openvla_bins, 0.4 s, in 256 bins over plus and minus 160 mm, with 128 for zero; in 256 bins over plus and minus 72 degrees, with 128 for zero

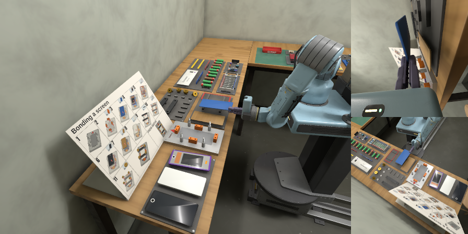R 265 -34 970, -91 -17 37, 8 81 57, 3. Base. Camera 619, -3 -80 -60

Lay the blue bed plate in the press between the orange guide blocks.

91 154 73 128 128 128 1 128 128 128
